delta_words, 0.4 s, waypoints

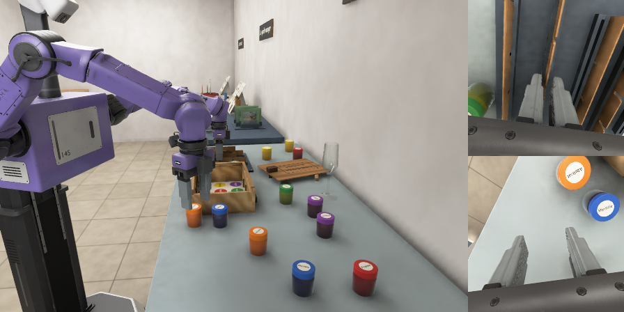R -96 325 680, 0 100 0, 63 0 77, 51. L -67 393 1236, -1 100 0, -9 0 100, 14. Base. Camera 434, 0 30 95, 100 1 0

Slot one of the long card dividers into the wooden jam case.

R right 0 L down 5 tipaway 0 close 14
